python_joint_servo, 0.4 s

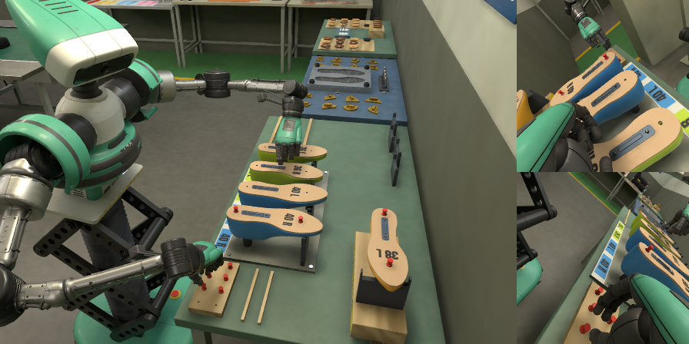R joints 30 67 -28 111 105 -74 -64, 406 -224 69, 1 7 -100, -1 100 7, 16, tips 15 31 124, 23 63 125, 7 62 126, -10 40 66, -21 39 59. L joints 78 50 -63 83 109 -83 -61, 529 196 153, -1 0 -100, 1 100 0, 13, tips 17 -27 107, 17 -66 108, 6 -43 74, -10 -40 66, -22 -39 59. Torso joints 235. Base. Camera 705 -805 802, -21 80 -56, 97 23 -3
right.servo_j([0.530, 1.161, -0.493, 1.936, 1.824, -1.286, -1.120])
right.gripper.move(0.016)
right.move_thumb(0.015, 0.031, 0.124)
right.move_index(0.023, 0.063, 0.125)
right.move_middle(0.007, 0.062, 0.126)
right.move_ring(-0.010, 0.040, 0.066)
right.move_little(-0.021, 0.039, 0.059)
left.servo_j([1.370, 0.879, -1.095, 1.449, 1.897, -1.445, -1.068])
left.gripper.move(0.013)
left.move_thumb(0.017, -0.027, 0.107)
left.move_index(0.017, -0.066, 0.108)
left.move_middle(0.006, -0.043, 0.074)
left.move_ring(-0.010, -0.040, 0.066)
left.move_little(-0.022, -0.039, 0.059)
torso.move(0.235)
base.move(0.000, 0.000, 0.000)

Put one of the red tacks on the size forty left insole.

right.servo_j([0.516, 1.158, -0.498, 1.928, 1.818, -1.277, -1.133])
right.gripper.move(0.017)
right.move_index(0.024, 0.062, 0.126)
left.move_little(-0.021, -0.039, 0.059)
